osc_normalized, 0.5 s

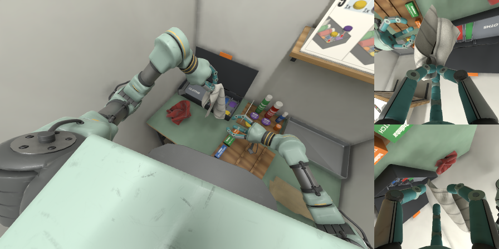R 468 -66 964, 35 83 -43, -31 54 78, 49, tips 0 -33 147, 28 16 146, -28 16 147. L 502 84 1145, 45 -46 -77, 17 89 -43, 2, tips 0 7 148, 8 -5 148, -7 -6 149. Base. Head 22 60. Camera 87 25 1527, 46 19 -87, 38 -93 0

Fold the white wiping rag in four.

[0.017, -0.004, 0.004, 0.060, -0.029, 0.002, 0.30, 0.000, 0.000, 0.000, 0.000, 0.000, 0.000, 0.000, 0.000, 0.000, -0.002, 0.001, 0.003, -0.248, 0.261, 0.424, 0.39, 0.000, 0.000, 0.000, 0.000, 0.000, 0.000, 0.000, 0.000, 0.000, 0.000, 0.000, 0.000, 0.000, 0.000]
